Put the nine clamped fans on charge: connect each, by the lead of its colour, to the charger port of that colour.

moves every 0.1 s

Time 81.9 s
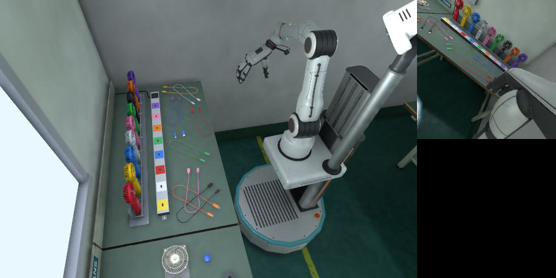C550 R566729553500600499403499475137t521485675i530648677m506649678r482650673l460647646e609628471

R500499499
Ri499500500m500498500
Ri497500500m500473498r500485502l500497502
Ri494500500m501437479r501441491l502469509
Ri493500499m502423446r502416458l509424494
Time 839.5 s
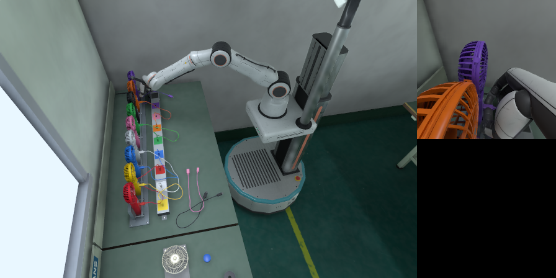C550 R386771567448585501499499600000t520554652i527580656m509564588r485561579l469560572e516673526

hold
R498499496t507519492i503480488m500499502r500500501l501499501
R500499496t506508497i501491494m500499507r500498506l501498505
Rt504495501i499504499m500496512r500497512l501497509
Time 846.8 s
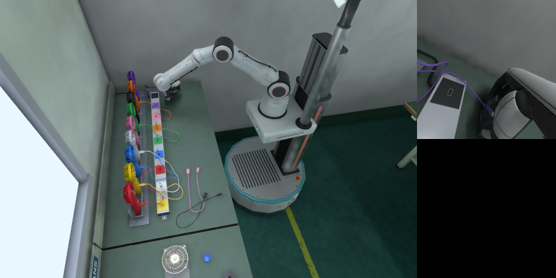C550 R434786577503600508512492599003t524548654i526582657m509562598r486557588l470556579e519667528

Rm500500496r500501496l500501497
R501497500m500501496
R501496500
R501495500r499502498l500501499
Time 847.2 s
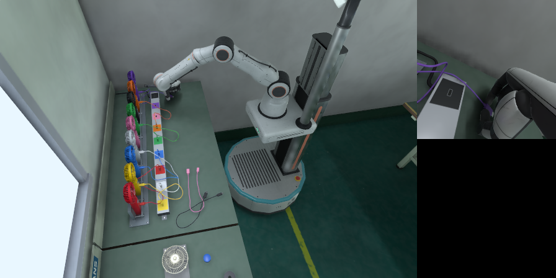C550 R434785577502600508512492599003t524549655i526582657m509563593r486558585l470557576e520667528

R501494500
R501490500
R501487500
R501490499
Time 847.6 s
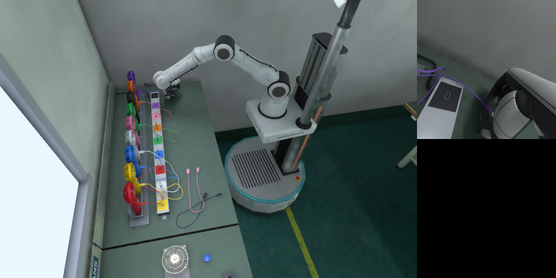C550 R434782577502600508512492599003t524549655i526582657m509563593r486559583l469558575e521665528

hold
hold
hold
R498491496500498502500
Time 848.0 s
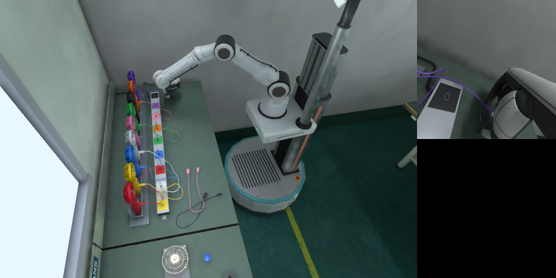C550 R434781577503600508512492599003t524549655i526582657m509563593r486559583l469558575e521665528

R494484492500495504500
R490483486499490506500
R488488482498487508500
R487492482499487508500
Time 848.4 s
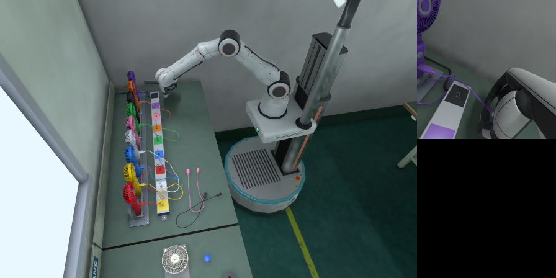C550 R428775570492599506496494600003t524549655i526582657m509563593r486559583l469558575e526658526

R489497483499489508500
R492504486499493506500
R495507491499496503500
R497506496
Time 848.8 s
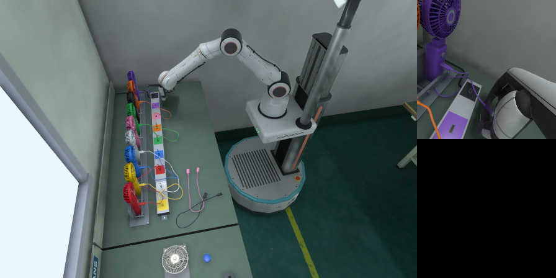C550 R424777565485599503487495599003t525549655i526582657m509563593r486559583l469558575e528656524

hold
R501499500500500501500
hold
hold
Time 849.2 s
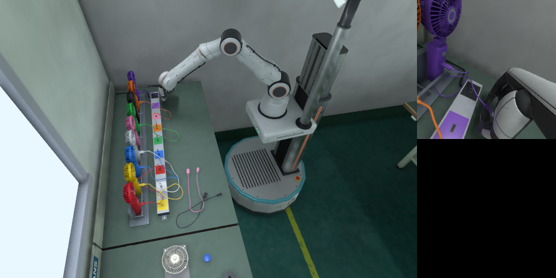C550 R424777565484599503487494599003t525549655i526582657m509563593r486559583l469558575e527656524

R495505497
R490511495
R492511496
R498506499
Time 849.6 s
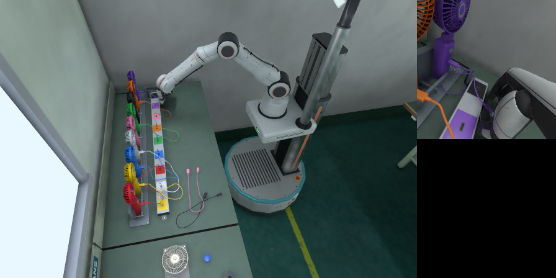C550 R421781563485599503487495599003t524549655i526582657m509563593r486559583l469558575e524659524

R502504500
R501504500
R499500500
R498495500
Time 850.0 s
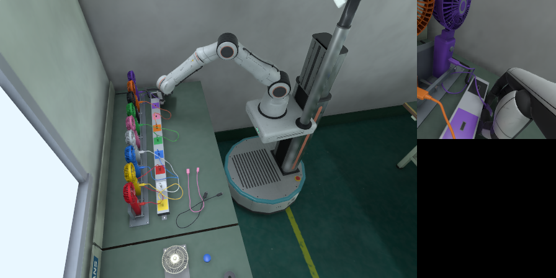C550 R421782563484599503487495599003t524549655i526582657m509563593r486559583l469558575e524660524

R498496500
R500500500
R501502500m500500501
R501502500
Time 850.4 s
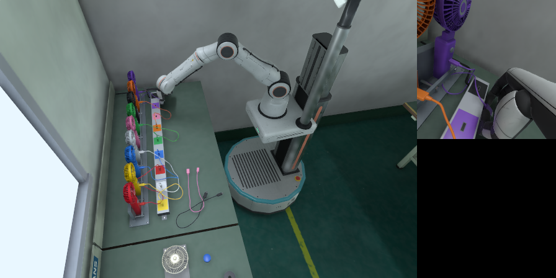C550 R420782563484599503487494599003t524549654i526582657m509563593r486559583l469558575e524660524

hold
hold
Rm500500499
hold
Rt501502499i500498499
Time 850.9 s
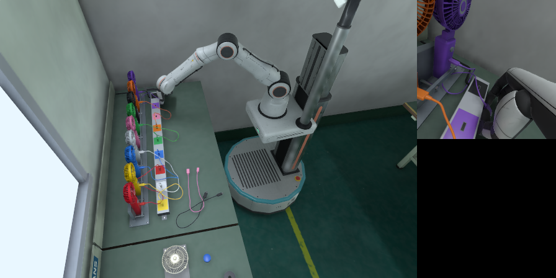C550 R421782563484599503487495599003t524549654i526582657m509563593r486559583l469558575e524661524

R502500500501501500500t500501500i500499500m500500501
R502501500503502501500t500499500i500501500m500500501
R503502499505504501500t500499500i500501500
R504502499506505501500t500499500i500501500
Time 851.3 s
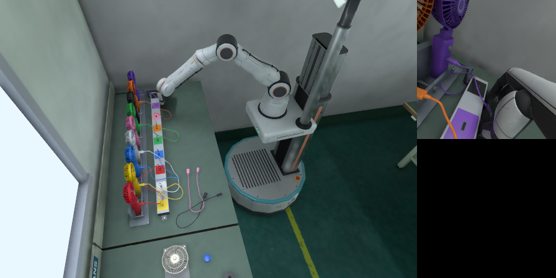C550 R421783564483598509491489599005t524547655i525584657m509563594r486559583l469558575e523662523

R503501500504504501500t500499500
hold
hold
Rt501504500i501496499m499499512r500498511l501497509
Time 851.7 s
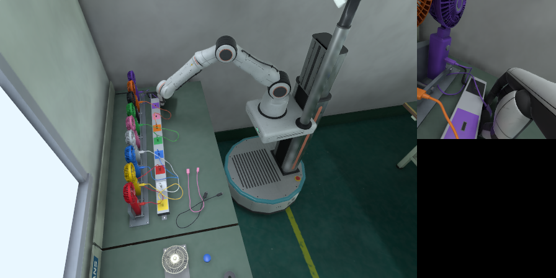C550 R422784564483598512494487599005t524547655i525584657m509563594r486559584l469558576e522663521

Rt501506500i501494499
R501500500t501501500i500499499
Rt501505498i501495497m500500501r500500501l500500501
Rt502511495i502489494m500500496r500500496l501501497
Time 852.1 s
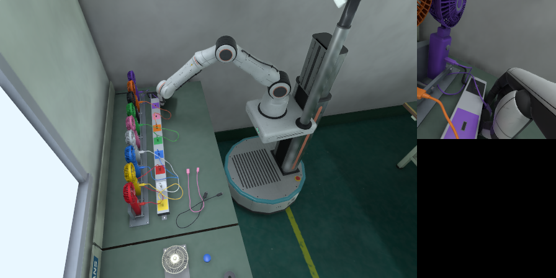C550 R422784564483598512494487599002t524549655i526583657m508562605r486557594l470555584e522663521

Rt502515493i503485492l501501496
Rm500500495r500500496
Rt502515493i502486493m500500495r500500496l501501496
Rr500501496
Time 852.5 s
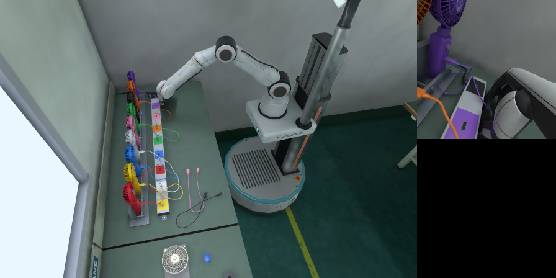C550 R422784564483598512494487599000t524550654i527581656m509562598r486557588l470557579e522663521

Rm501500496r500501496l501501497
Rm501500496r500501496l500501497
hold
Rm500500496r500501496l500501497
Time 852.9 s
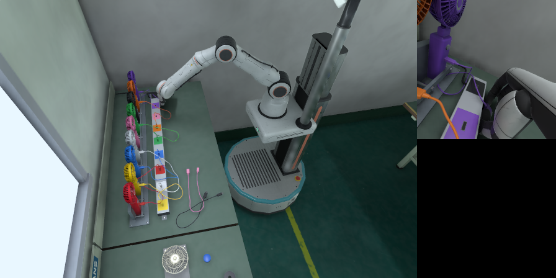C550 R422784564483598512494487599000t524550654i526581656m510562594r486558584l470558575e522663521

R502498500
R504495500m500501497r500501497l500501498
R505491501
R507486501m500502498r499502498l500501499
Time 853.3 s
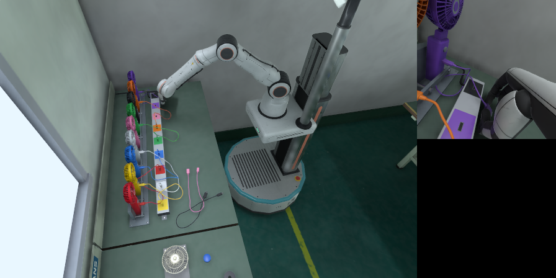C550 R423781564483598512494487599000t524550654i526581656m510563590r486559580l469559573e523661521

R508481501
R507477499500500503500
R505478496499499507500
R502480494498499512500
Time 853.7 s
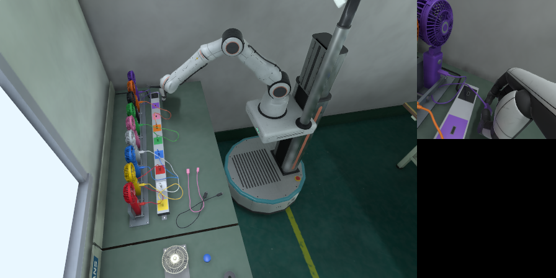C550 R425773564477597511494487599001t524550654i526581656m509564589r486560580l469560572e529654521

R499484493497499516500
R498487491496499517500
R497489490496498517500
R495490490497498516500
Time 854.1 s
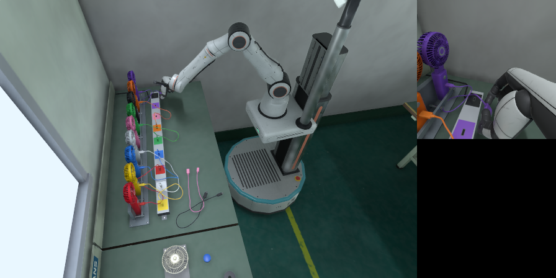C550 R422767560454589505494491599001t524550654i526581656m509564589r486560580l469560572e536647521

R495492490497499516500
R495494489497499515500
R495495490497498514500
R494496490497499514500
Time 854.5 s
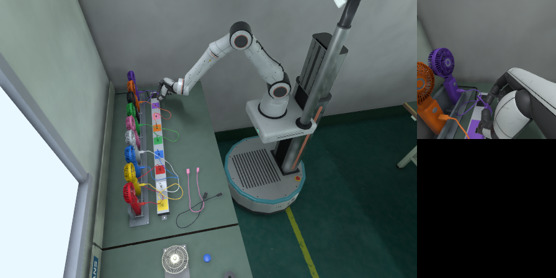C550 R418763554434575500494495600001t524550654i526581656m509564589r486560580l469560572e538645520

R493498491497499514500
R493501491497499513500
R494502491497499513500
R495504492497499512500
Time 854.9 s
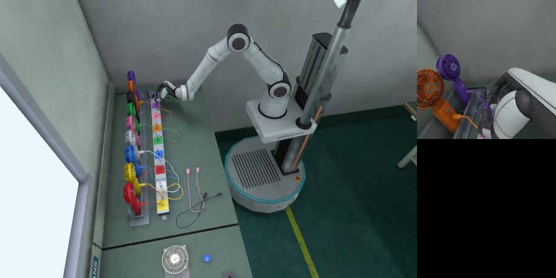C550 R414764550421561496493498600001t524550654i526581656m509564589r486560580l469560572e535648519

R495506494498499510500
R494510495499499507500
R495512495499499504500
R498508497499500502500
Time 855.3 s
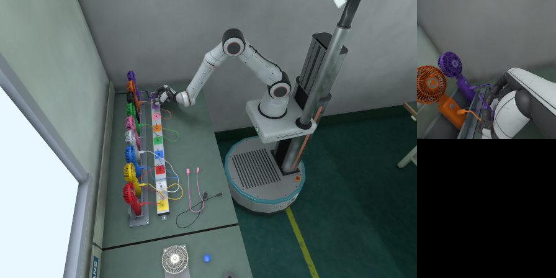C550 R412768548416554494492499600001t524550654i526581656m509564589r486560580l469560572e530653519

hold
hold
hold
R501504500501500501500t503516493i502485493
R501509500502500502500t504517492i503484492
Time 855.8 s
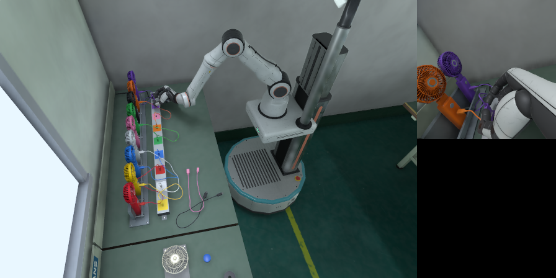C550 R412769548415553494492499600001t524550654i526581656m509564589r486560580l469560572e529654519

R501510499502500502500t503517492
R501506499i503484491
R502503500t502518492i502483490
R502503501
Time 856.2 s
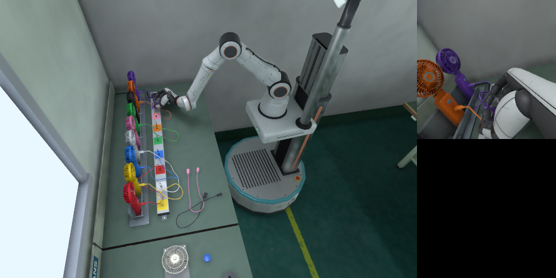C550 R412772547414551495492497600001t523550654i526581656m509564589r486560580l469560572e526657518

R500502500
R498501498
R499500500
R501500503
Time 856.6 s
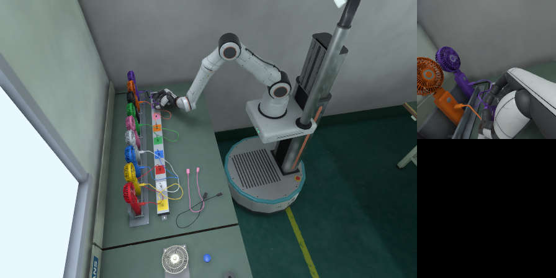C550 R411773547414551495492497600001t523550654i526581656m509564589r486560580l469560572e525658518

R503500503
R504500500
R503500499
R501501498
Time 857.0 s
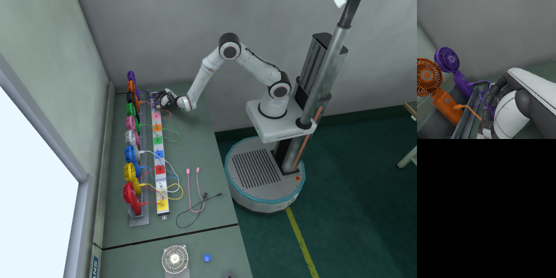C550 R412773548414551495492497600001t523550654i526581657m509564589r486560580l469560572e526658518

R500501499
R499500500
R500500501
R502501502
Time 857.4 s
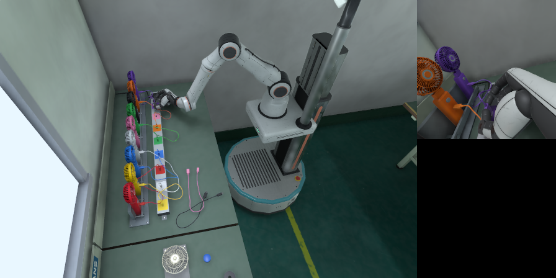C550 R411773547414551495492497600001t523550654i526581656m509564589r486560580l469560572e525658518

R502501501
R501502500
hold
hold
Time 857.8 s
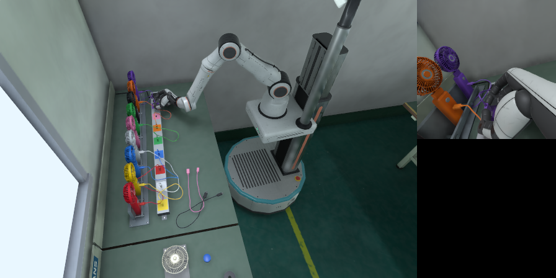C550 R411774547414551495492497600001t524550654i526581656m509564589r486560580l469560572e525658518

Rt503520491i504481490
R501502500t503521489i504480488
R501504500t503522489i504479488
hold
R502505500
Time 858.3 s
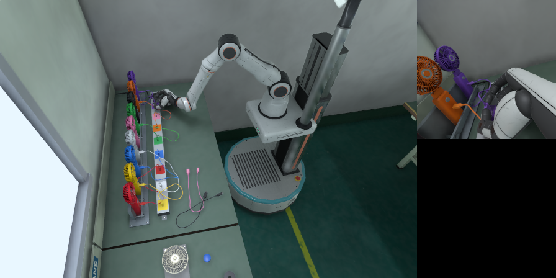C550 R411774547414551495492497600000t524551653i528581656m509564589r486560580l469560572e525659518

R501506501
R501506501
R501506501
hold
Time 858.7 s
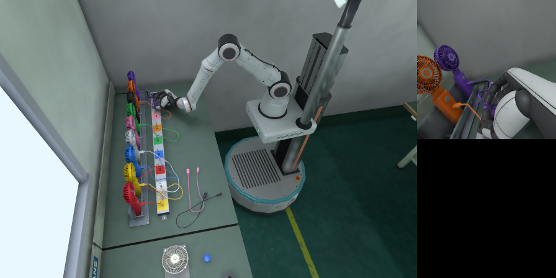C550 R411775547414551495492497600000t524551653i528581656m509564589r486560580l469560572e525659518

R502506501
hold
hold
R501503501t503521490r500501500
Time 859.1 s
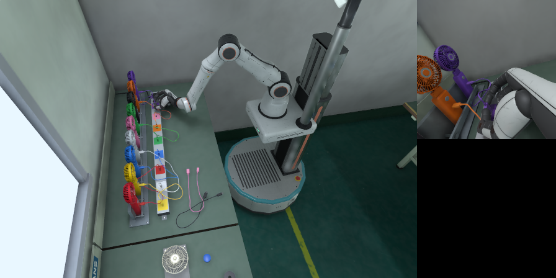C550 R411775547414551495492497600000t525551653i528581656m509564589r486560580l469560572e525659518

R501501501t502515494i501485492m500499504r500499502l501499502
R501500501t501504499i499497497m500497510r500498505l501498504
R501499501t500496501i498506500m499499510r500497511l501497510
R501495501499500497500t500495501i498507500m499500509r500498507l501497509
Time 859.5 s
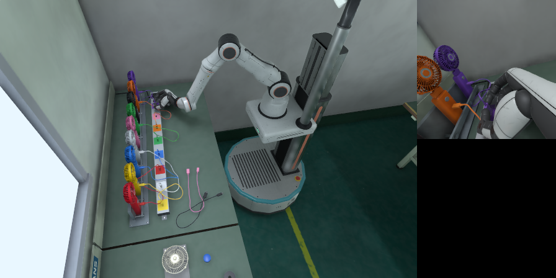C550 R412775547414552495492497600002t525550654i526583656m509561598r486558585l469557577e525659518

R501491500499499493500t500494501i498507500m499500508
R500487500499499491500i499503501m500500503r500500503
R501489500499499491500t500499500m500500503l500500502
R500493500i500499500r500500503
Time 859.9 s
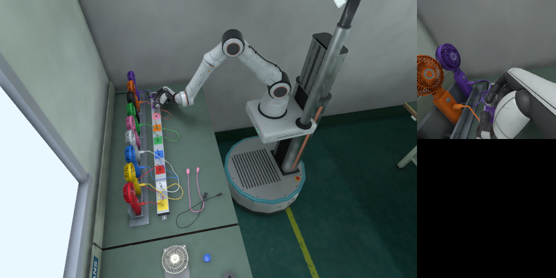C550 R412771547421561493491499600011t525544655i525589657m509562604r486557591l470556584e530653519

R501497500500500498500r500500502
Rt500501500
Rt500503500i500497500r500500501
Rt500505500i501495500
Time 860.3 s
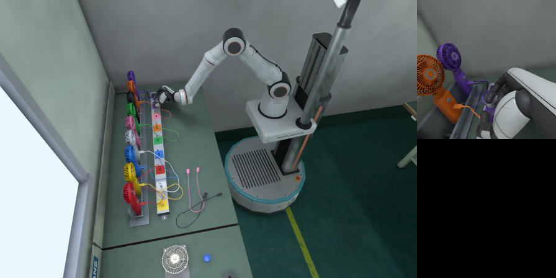C550 R412771547422563493491500600009t525545655i525589657m509562605r486557593l469556585e530652519

hold
Ri500495500
Rt500502500i500495500
Rt500502500i500495500
